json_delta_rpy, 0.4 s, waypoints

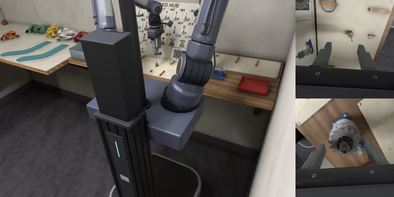R 424 -122 1003, 0 0 -100, 87 -49 0, 78. L 410 160 956, 0 0 -100, -100 -4 0, 52. Base. Camera -661 -476 1501, 67 46 -58, 51 -86 -9

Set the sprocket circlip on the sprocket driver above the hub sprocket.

{"right": {"position": {"x": 6.7, "y": -33.4, "z": 37.2}, "rotation": {"roll": 0.0, "pitch": 0.0, "yaw": -5.5}, "grip": 0.35}, "left": {"position": {"x": 29.2, "y": -41.9, "z": -21.1}, "rotation": {"roll": -0.3, "pitch": -0.4, "yaw": -34.5}}, "base": {"forward": 0.1, "left": 0.0, "turn_left": 0.0}}
